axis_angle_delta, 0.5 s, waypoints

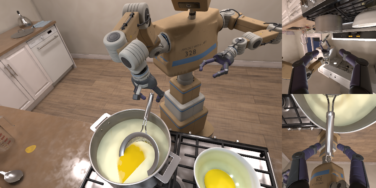R 341 -483 1171, -10 20 -97, -77 -63 -5, 44, tips 0 -31 146, 0 30 147. L 340 -169 1159, 16 -98 -14, 99 16 -1, 56, tips 0 36 146, 0 -36 147. Camera 751 -677 1631, -68 26 -69, 47 87 -13

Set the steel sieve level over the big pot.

right position: 0.1 -0.2 0.1; gripper: 2.7; thumb: 0.0 1.0 0.0; index: 0.0 -0.9 0.0
left position: 0.0 0.0 0.0; gripper: 5.6; thumb: 0.0 0.0 0.0; index: 0.0 0.0 0.0
